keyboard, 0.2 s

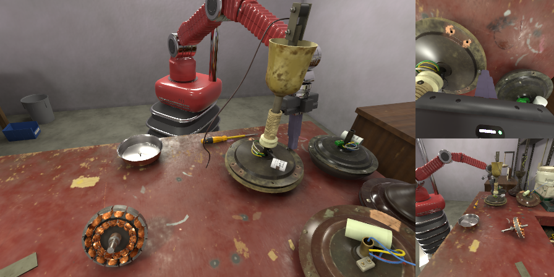R 299 404 569, 10 98 -20, 90 0 44, 0. Camera 479, 2 57 82, 100 -4 0

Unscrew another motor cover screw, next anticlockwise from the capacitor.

> s4
